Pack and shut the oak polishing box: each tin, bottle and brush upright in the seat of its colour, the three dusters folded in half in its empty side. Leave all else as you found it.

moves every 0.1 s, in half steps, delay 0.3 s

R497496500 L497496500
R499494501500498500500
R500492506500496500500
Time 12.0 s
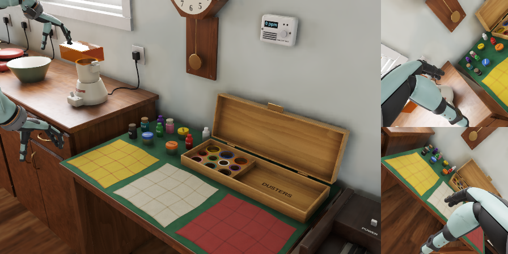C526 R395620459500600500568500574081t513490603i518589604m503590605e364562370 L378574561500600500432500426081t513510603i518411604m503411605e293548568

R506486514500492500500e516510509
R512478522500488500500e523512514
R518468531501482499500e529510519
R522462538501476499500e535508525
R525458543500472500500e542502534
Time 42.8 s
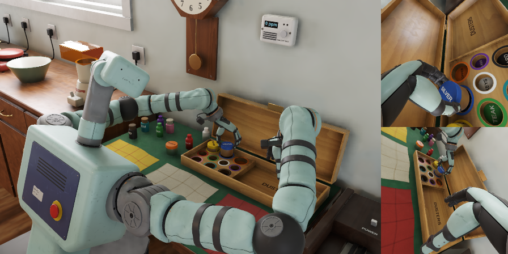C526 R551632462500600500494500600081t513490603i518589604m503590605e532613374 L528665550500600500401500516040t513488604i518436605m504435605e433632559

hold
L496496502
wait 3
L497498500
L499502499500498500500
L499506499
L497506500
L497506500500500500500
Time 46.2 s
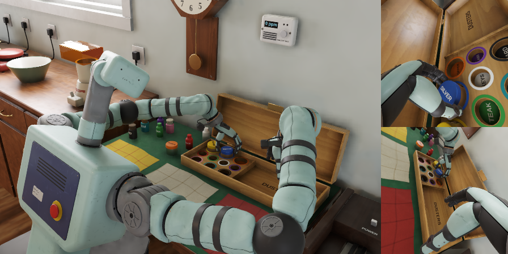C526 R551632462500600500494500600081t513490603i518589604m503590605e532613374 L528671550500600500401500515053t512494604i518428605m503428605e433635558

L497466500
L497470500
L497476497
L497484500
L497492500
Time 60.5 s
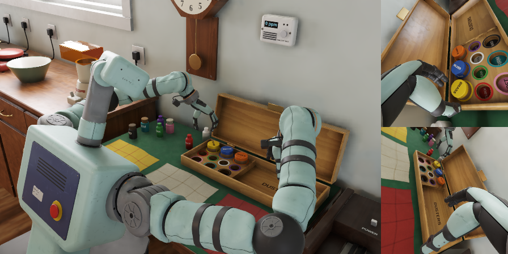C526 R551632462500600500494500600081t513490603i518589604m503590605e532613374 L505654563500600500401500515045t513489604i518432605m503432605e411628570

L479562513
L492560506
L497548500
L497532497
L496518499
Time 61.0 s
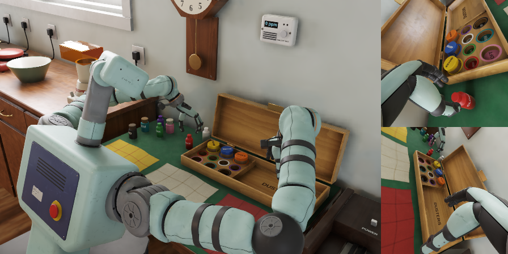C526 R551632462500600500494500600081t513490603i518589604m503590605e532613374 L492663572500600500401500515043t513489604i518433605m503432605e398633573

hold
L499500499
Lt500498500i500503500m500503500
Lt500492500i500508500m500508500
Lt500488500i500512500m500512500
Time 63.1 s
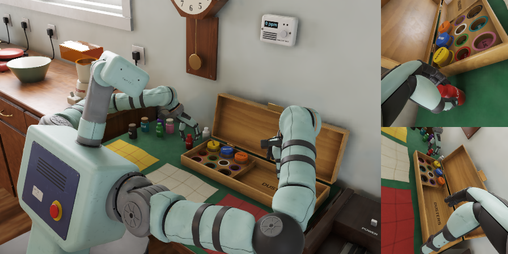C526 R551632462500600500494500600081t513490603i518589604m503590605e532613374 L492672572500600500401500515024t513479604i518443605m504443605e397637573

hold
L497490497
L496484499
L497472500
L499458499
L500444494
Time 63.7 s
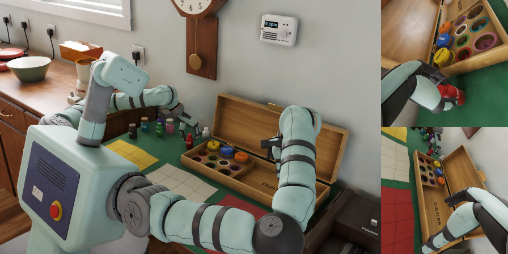C526 R551632462500600500494500600081t513490603i518589604m503590605e532613374 L492671572500600500401500515024t513479604i518443605m504443605e397637573

L504438487
L516452471
L527470454
L532484443500502500500
L534496441
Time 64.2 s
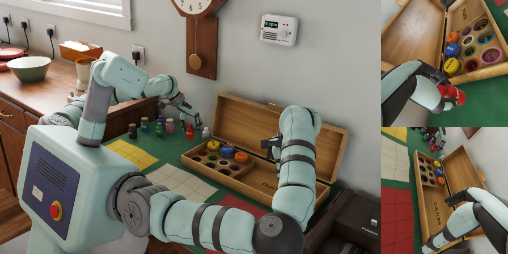C526 R551632462500600500494500600081t513490603i518589604m503590605e532613374 L494658570500600500401500515024t513479604i518443605m504443605e399631573

L531508444
L527516448
L517526467
L507532484
L500526494
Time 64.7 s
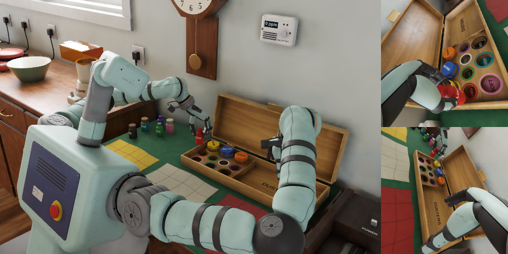C526 R551632462500600500494500600081t513490603i518589604m503590605e532613374 L503658555499600500401499516024t513479604i518443605m504443605e409629571

L497514500
L497506500
hold
hold
hold
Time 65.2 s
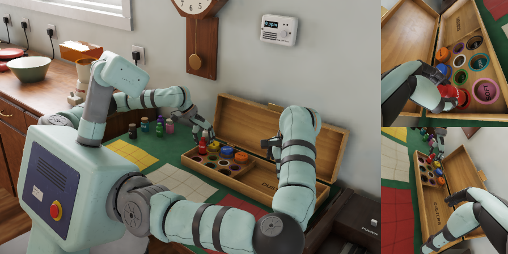C526 R551632462500600500494500600081t513490603i518589604m503590605e532613374 L505665552500600500401500516024t513479604i518443605m504443605e411633570

L497498500
L496502502501498499500
L496506502
L497506500
L499506499
L497508500
L497508500
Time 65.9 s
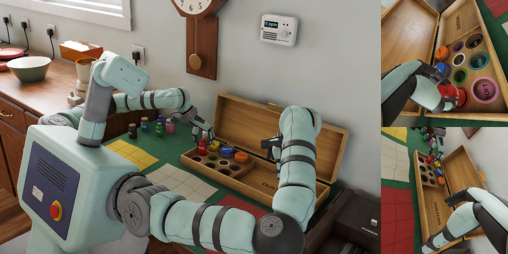C526 R551632462500600500494500600081t513490603i518589604m503590605e532613374 L505666552500600501401500515024t513479604i518443605m504443605e411634570

L497506500
L497506500
L497506500
L499504499
hold
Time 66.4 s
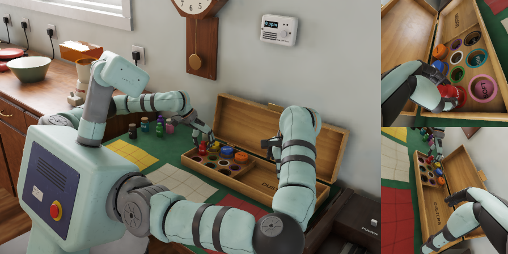C526 R551632462500600500494500600081t513490603i518589604m503590605e532613374 L505669552500600500401500515024t513479604i518443605m504443605e411635570

hold
L497498500t501493499i500504499m500503499
Lt500498500i500501500m500501500
Lt500501500i500499500m500499500
Lt500501500i500498500m500498500
Lt500502500i500498500m500498500
Lt500502500i500497500m500497500
Lt500504500i500496500m500496500
Li500496500m500496500
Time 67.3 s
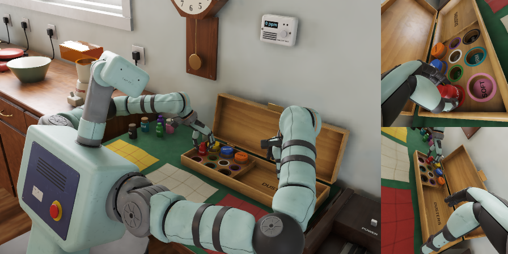C526 R551632462500600500494500600081t513490603i518589604m503590605e532613374 L505670552500600500401500515027t513481604i518442605m504441605e411636570

Li500497500m500497500
Li500498500
hold
L497490500
L497482500
L496474499
L496466499
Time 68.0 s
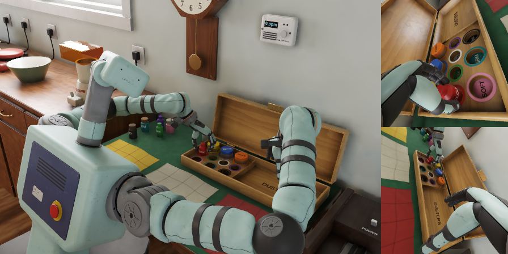C526 R551632462500600500494500600081t513490603i518589604m503590605e532613374 L505670552500600500401500515036t513485604i518437605m503436605e411636570

L497462500
L497462500
L497470500
L497480500
hold
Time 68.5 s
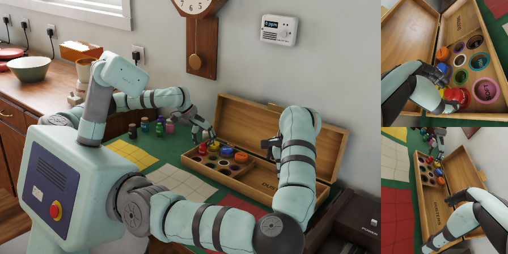C526 R551632462500600500494500600081t513490603i518589604m503590605e532613374 L505663552500600500401500515036t513485604i518436605m503436605e411632570

L497494500
hold
hold
L494494503
L490488507
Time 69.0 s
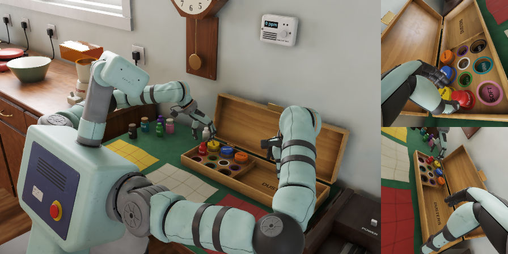C526 R551632462500600500494500600081t513490603i518589604m503590605e532613374 L505659553500600500401500515036t513485604i518436605m503436605e411630570

L481480515
L472476523t500501500i500499500
L461476538
L450482549m500499500
L446490554
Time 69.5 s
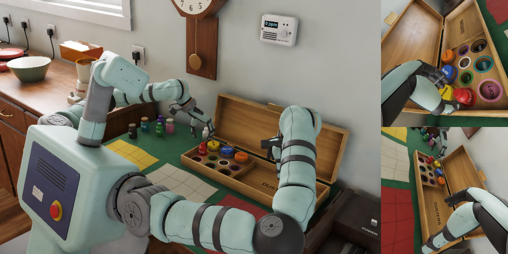C526 R551632462500600500494500600081t513490603i518589604m503590605e532613374 L503657554500600501401500515036t513485604i518436605m503436605e410629571

L445494555t500501500i500499500
L443496554
L443498554m500499500
L446498554
L446498554499500501500t500501500
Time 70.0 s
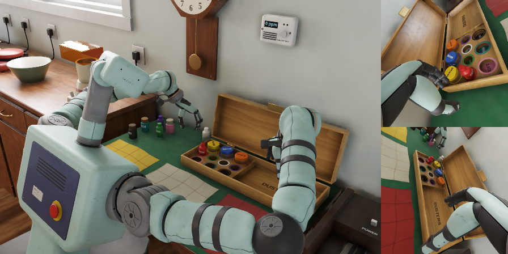C526 R551632462500600500494500600081t513490603i518589604m503590605e532613374 L491654567501600500401501515038t512486604i518435605m503435605e397628574

L446498554
L445498555i500499500m500499500
L445496555
L446498554t500501500
L449508551
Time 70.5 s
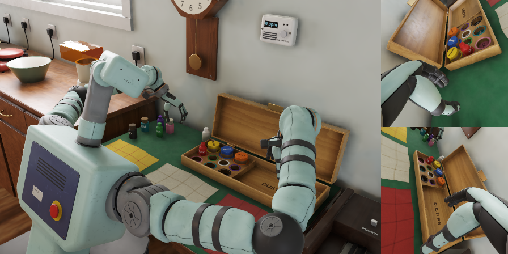C526 R551632462500600500494500600081t513490603i518589604m503590605e532613374 L476654582500600500401500515040t512487604i518435605m503434605e383628574

L453524544
L470544529
L485562513
L494560503
L499546499e500518500
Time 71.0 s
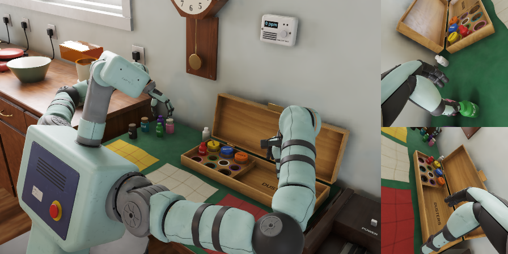C526 R551632462500600500494500600081t513490603i518589604m503590605e532613374 L462657596500600500401500515041t512488604i518434605m503434605e374628573

L499530499
L499516499
hold
hold
Lt500497500i500503500m500503500
